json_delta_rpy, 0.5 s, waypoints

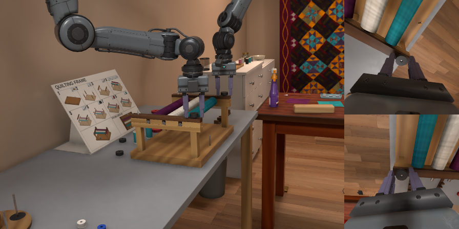R 137 -433 977, 1 0 -100, 70 72 0, 39. L -37 -143 978, 0 1 -100, -62 -79 -1, 39. Base. Camera -883 490 1262, 81 -53 -26, -56 -83 -6

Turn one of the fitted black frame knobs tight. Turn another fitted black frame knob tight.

{"right": {"position": {"x": 0.2, "y": -0.6, "z": -0.1}, "rotation": {"roll": -0.3, "pitch": 0.3, "yaw": 59.2}}, "left": {"position": {"x": -0.3, "y": 0.7, "z": -0.3}, "rotation": {"roll": -0.3, "pitch": 0.0, "yaw": 59.1}}}
